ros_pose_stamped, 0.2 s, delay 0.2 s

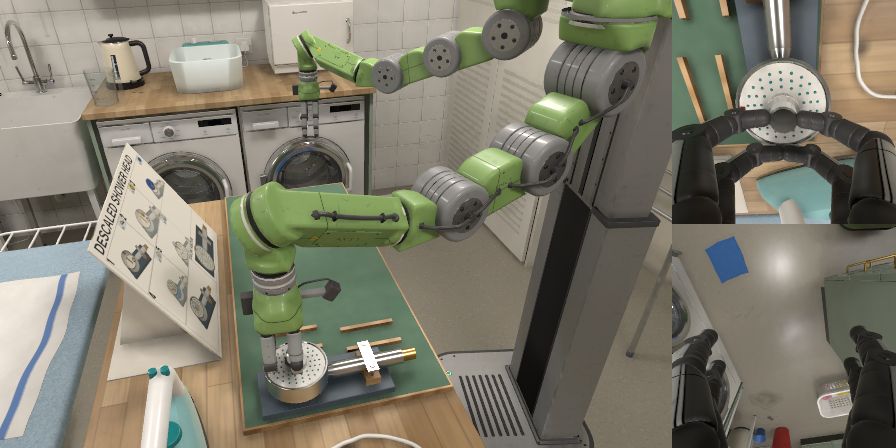R 580 -562 86, 0 0 -100, 0 100 0, 126, tips 18 -74 147, 18 74 147, -18 74 147, -18 -74 147. L 604 468 88, 0 0 -100, -12 99 0, 20, tips 18 17 131, 18 -19 131, -18 -5 129, -18 5 129. Base. Camera 524 993 653, -1 -85 -53, -100 3 -2
right_pose: {position: {x: 0.5805, y: -0.5616, z: 0.0862}, orientation: {x: 0.000, y: -1.000, z: -0.001, w: 0.001}}
right_gripper: {position: 0.1261}
right_thumb: {thumb_x: 0.0184, thumb_y: -0.0738, thumb_z: 0.1467}
right_index: {index_x: 0.0184, index_y: 0.0736, index_z: 0.1467}
right_middle: {middle_x: -0.0184, middle_y: 0.0736, middle_z: 0.1467}
right_ring: {ring_x: -0.0184, ring_y: -0.0736, ring_z: 0.1467}
left_pose: {position: {x: 0.6037, y: 0.4679, z: 0.0878}, orientation: {x: 0.062, y: -0.998, z: -0.001, w: 0.002}}
left_gripper: {position: 0.0198}
left_thumb: {thumb_x: 0.0180, thumb_y: 0.0167, thumb_z: 0.1306}
left_index: {index_x: 0.0184, index_y: -0.0191, index_z: 0.1306}
left_middle: {middle_x: -0.0184, middle_y: -0.0050, middle_z: 0.1292}
left_ring: {ring_x: -0.0184, ring_y: 0.0051, ring_z: 0.1289}
base: {forward: 0.0000, left: 0.0000, turn_left: 0.000}

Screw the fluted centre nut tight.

right_pose: {position: {x: 0.5803, y: -0.5618, z: 0.0862}, orientation: {x: 0.000, y: -1.000, z: -0.001, w: 0.001}}
left_pose: {position: {x: 0.5995, y: 0.4529, z: 0.0879}, orientation: {x: -0.381, y: -0.925, z: 0.001, w: 0.002}}
left_gripper: {position: 0.0049}
left_thumb: {thumb_x: 0.0186, thumb_y: 0.0012, thumb_z: 0.1209}
left_index: {index_x: 0.0184, index_y: 0.0045, index_z: 0.1163}
left_middle: {middle_x: -0.0184, middle_y: 0.0147, middle_z: 0.1147}
left_ring: {ring_x: -0.0184, ring_y: -0.0151, ring_z: 0.1143}
base: {forward: 0.0002, left: 0.0000, turn_left: 0.000}
